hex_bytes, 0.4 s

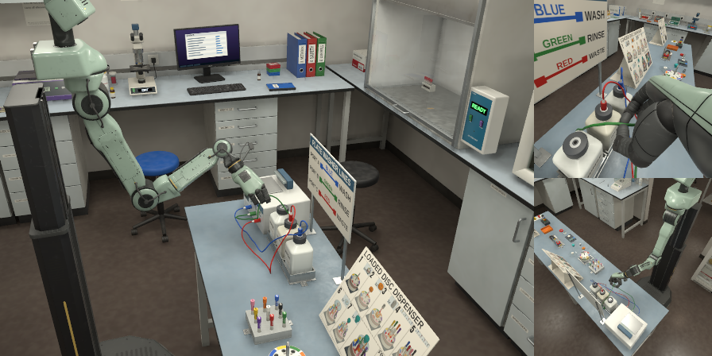R 1 965 1659, 43 88 20, 42 0 -91, 0, tips 23 45 129, 25 63 131, 8 54 76, -14 52 67. Base. Camera 1208, 0 46 89, 100 -1 0

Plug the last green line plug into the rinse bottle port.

A597E85B6800800800FFF800800800800800800800800800800800800800800800
